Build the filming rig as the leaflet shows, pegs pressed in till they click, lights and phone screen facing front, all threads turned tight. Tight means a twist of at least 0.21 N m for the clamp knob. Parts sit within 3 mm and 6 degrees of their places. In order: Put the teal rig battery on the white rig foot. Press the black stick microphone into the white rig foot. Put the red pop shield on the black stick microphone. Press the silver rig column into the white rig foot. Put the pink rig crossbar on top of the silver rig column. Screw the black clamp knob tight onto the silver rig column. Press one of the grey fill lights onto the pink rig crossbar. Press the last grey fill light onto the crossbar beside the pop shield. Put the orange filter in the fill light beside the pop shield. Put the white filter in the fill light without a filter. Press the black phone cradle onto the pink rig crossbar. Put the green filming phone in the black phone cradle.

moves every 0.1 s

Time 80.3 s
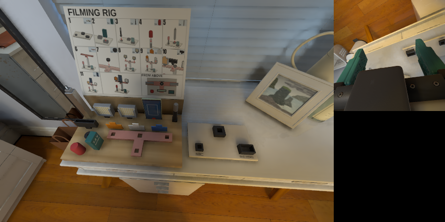C552 R564551232513599506407510535094e615487169 E520552

hold
B497502500
B488508500
B477515500
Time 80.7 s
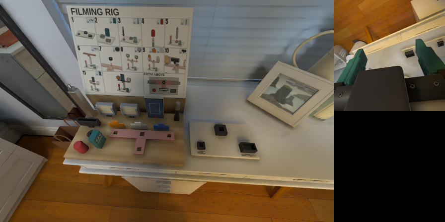C552 R565548230513599506407510535094e617484169 E520552

B468521500
B463525499
B460527499
B460527500
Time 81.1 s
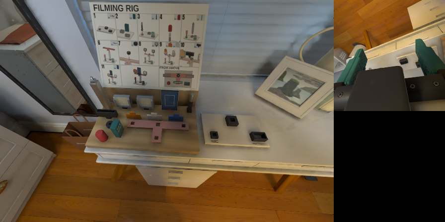C552 R562549230513599506407510535094e615485170 E520552

B464524500
B472519500
B482512500
hold
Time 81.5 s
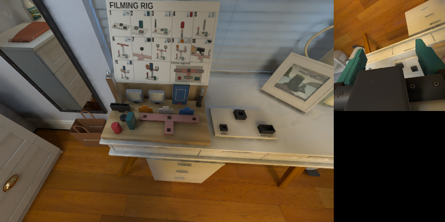C552 R564552235514599506407510535094e615489173 E520552

hold
hold
hold
hold
hold
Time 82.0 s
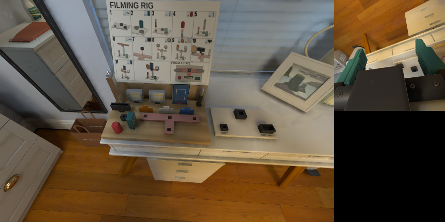C552 R564552235513599506407510535094e614489173 E520552

E489495
E466484
E443473
E436470
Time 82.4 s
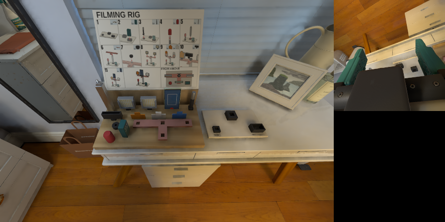C549 R566549236513599507404510528094e622485178 E514549

E451477
hold
hold
hold
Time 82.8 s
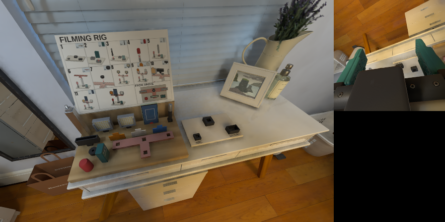C544 R563551247511599510401510509094e628488200 E504544

hold
hold
hold
R495501502500497500500e502507515
R489503505500494500497e504514531
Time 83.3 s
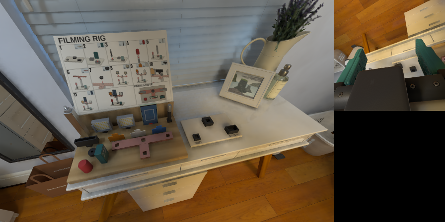C544 R562552248511599510401510506094e629489203 E504544

R486505507501488499500e504522543
R485505508501483499493e501522543
R481505511501481499500
R478506513501481499495
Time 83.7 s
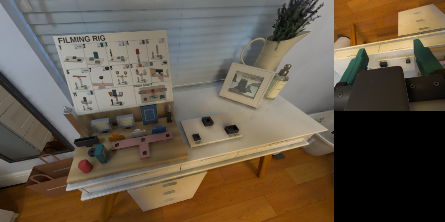C544 R554554252510599514402512482084e629496221 E504544

R476507513501481498500
R476507513501481498496
R476507513501481498500e483505541
R476507514502481498496e482517546
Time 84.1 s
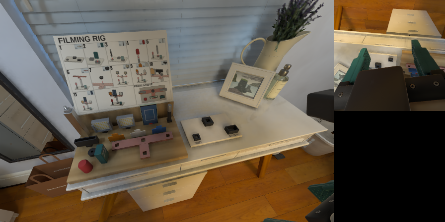C544 R546557257509598517410515459080e623496238 E504544

R475507514502481498500e480518545
R474507514501481498496e478508537
R475507514501481497500e475502532
R475507514502481497496
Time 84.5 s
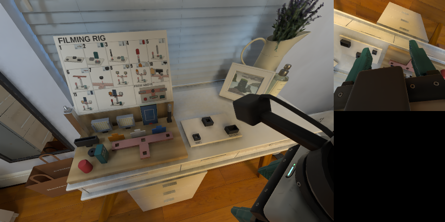C544 R534560264507597521428520434068e614500254 E504544

R475507514502481497500
R475507514502481497496
R475507513502481497500
R475507513502481497496
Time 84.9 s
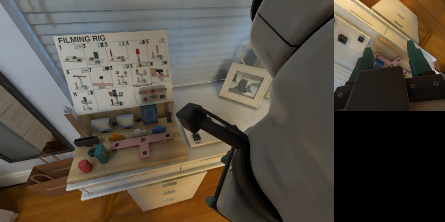C544 R523564270505597525450524417060e603501265 E504544

R475507513503481496500
R475507512503481496497
R474507512502482496500
R474508512502482496497
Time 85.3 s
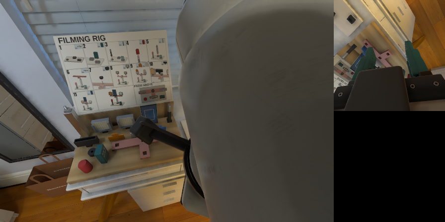C544 R512567275503596529476529408054e592502274 E504544

R474508512503481496500
R475507511503481495500
R474507510502482495500
R473508510502482495495
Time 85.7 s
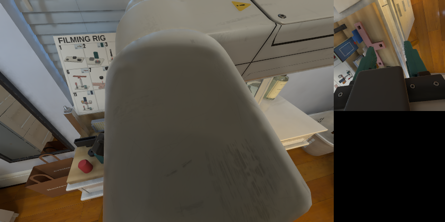C544 R502570280502594533504533406050e581504280 E504544

R474508510503482495500
R474508510503482495500
R473508509503482495500
R473508508503482494496
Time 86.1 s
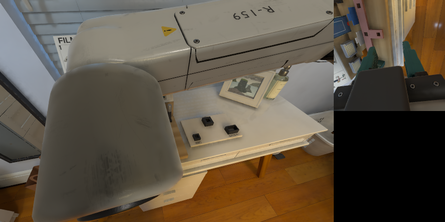C544 R492574284500593537528535411049e570505284 E504544

R473508508503482494500
R473508508503482494500
R473508507504482494500
R473508506504482494500
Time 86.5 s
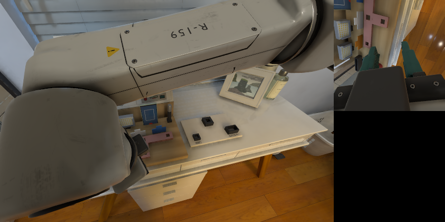C544 R479578288498591542556535425045e558506287 E504544

R474508506503482493500
R473508506503482493497
R473508505504483493500
R473509505504483493500
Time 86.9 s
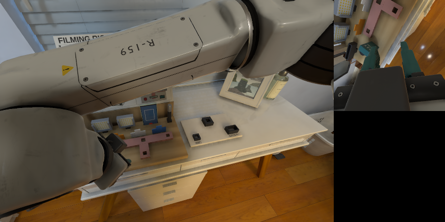C544 R468581290497589545577531444042e547507288 E504544

R473509505504483493500
R473508505503483492500
R473508505504483492500
R474509505504483492500
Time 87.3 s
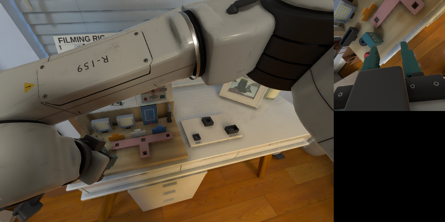C544 R456585293496587549591523467042e535508288 E504544

R476508504504483492500
R477507504504483492500
R478507504504483492500
R480508505504483491500
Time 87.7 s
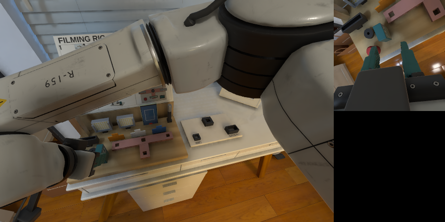C544 R447589295494585552599512491042e525510286 E504544

R484506505504483491500
R489505503504484492500
R495504503503488494500
R498505504502493496500
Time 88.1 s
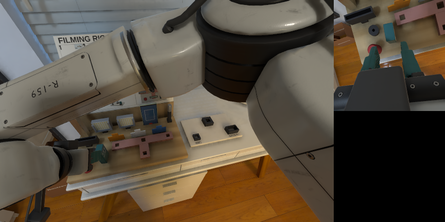C544 R443591296492583555599502511042e521510285 E504544

R499504503501497498500
hold
R500499500
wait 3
R500500499
hold
R500499499
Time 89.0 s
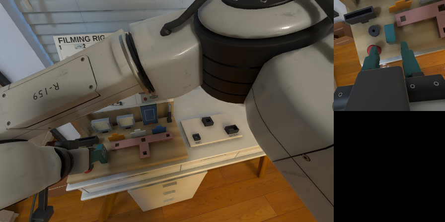C544 R442592297492583555599500513042e520510285 E504544

hold
hold
hold
R500508507
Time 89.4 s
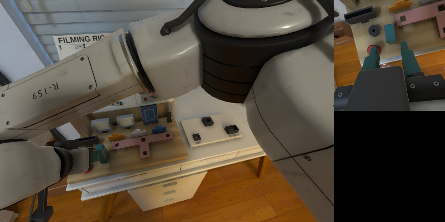C544 R442592297492583555599500513042e520510285 E504544

R499516515
R499522520501500499500
R499522522
R499521518
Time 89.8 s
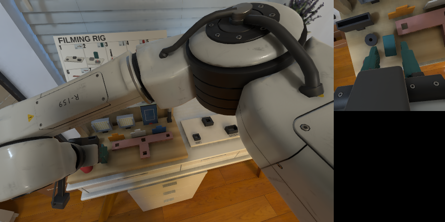C544 R442601306493583556599499513042e519516286 E504544

R499516514
R499509507
hold
hold
R500500499500500500460
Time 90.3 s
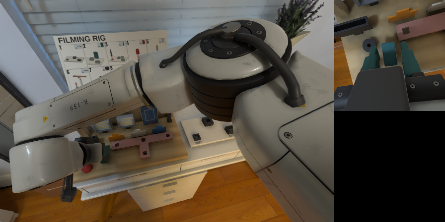C544 R442604308493583556599499513042e519519287 E504544

R500500499500500500460
R500500500500500500460
R501499500
R501499500500500500460
hold
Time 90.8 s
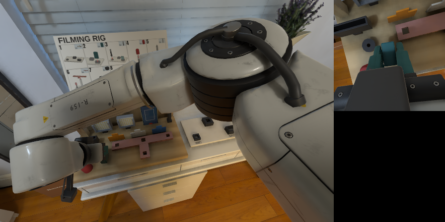C544 R442604308493583556599499513026e519519287 E504544

hold
hold
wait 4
R500494500
R500489500
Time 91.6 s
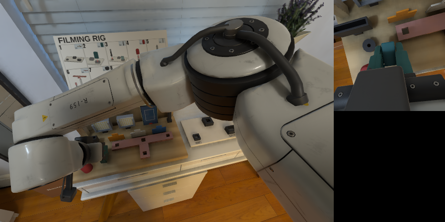C544 R442603308493583556599499513026e519519287 E504544

R504485501500502500500
R511484503500505500500
R525483507500510500500
R539484510500514500500
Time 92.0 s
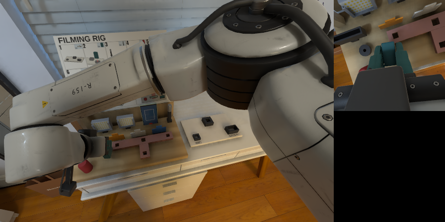C544 R449596310499583556600500503026e523514287 E504544

R548485512500516500500e532489505
R552486514500516500500
R554488514500516500500
R554491514500516500500
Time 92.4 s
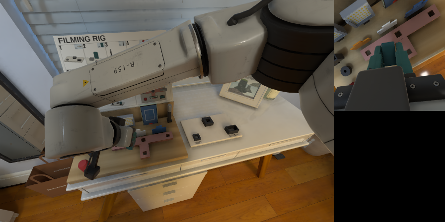C544 R471591316511583555598500480026e538509288 E504544

R554493514500517500500
R555495514500517499500
R555497514500516499500
R555499513500516500500
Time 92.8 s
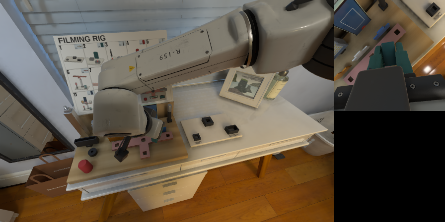C544 R494590321524583551591500458026e553506288 E504544

R555500513500516500500
R555501514500516500500
R555502514500516500500
R555503513500516500500
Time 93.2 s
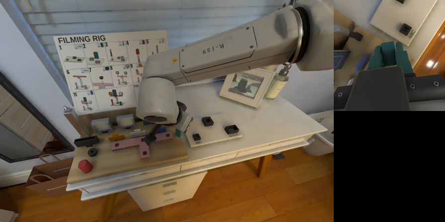C544 R518591327535583544578500438026e567505285 E504544

R554503513500516499500
R554503513500516499500
R554504513500516500500
R554504512500516500500
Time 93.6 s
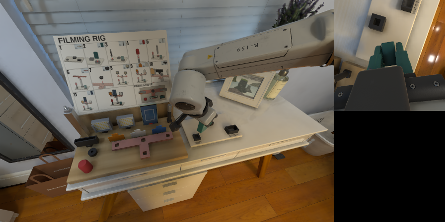C544 R538592332544583536564500423026e579505281 E504544

R552504512500516500500
R551504512501516500500
R550505512501515500500
R548504511500515499500
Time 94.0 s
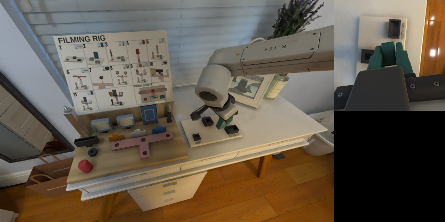C544 R562595337551583524542500409026e589508278 E504544

R544505509500516499500
R537506507500515500500
R524509505500511500500
R512510503500507500500
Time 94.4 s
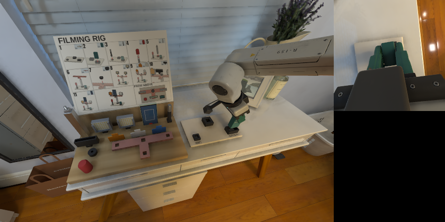C544 R575597340555583514525499403026e592512277 E504544

R504507501501504500500
hold
hold
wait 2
R500504500499500499500
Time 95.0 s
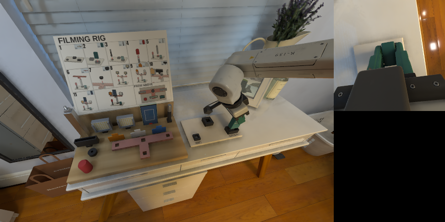C544 R576599340555583512521500402026e592513277 E504544

R500508500
R500510500
R500507499500499500500
hold
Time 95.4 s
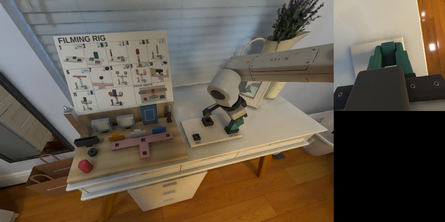C544 R576602340556582511521499402026e591516278 E504544

R500501500
hold
hold
R499504499
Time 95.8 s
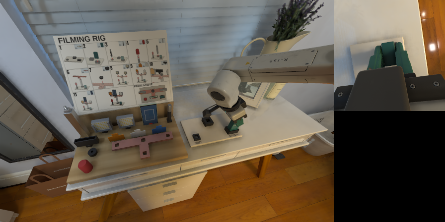C544 R576603340556582512522499402026e591516278 E504544

R500508499
R500510500
R500508500
R500505500
